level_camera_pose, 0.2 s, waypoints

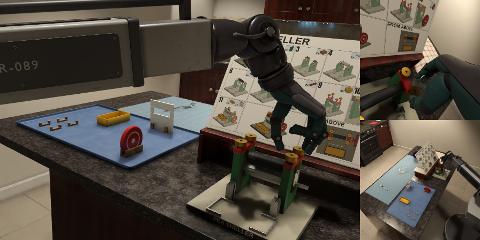R 243 219 612, 0 100 1, 100 0 -1, 38, tips 15 21 122, 24 74 123, 6 74 123, -9 31 78, -18 32 70. Base. Camera 381, 2 29 96, 100 -7 0
R561555403500600501600500499038t500500500i500500500m500500500r500500500l500500500 B500500500

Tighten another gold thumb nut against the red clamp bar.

R560557402500600502600500509038m500501500r500500499l500501501
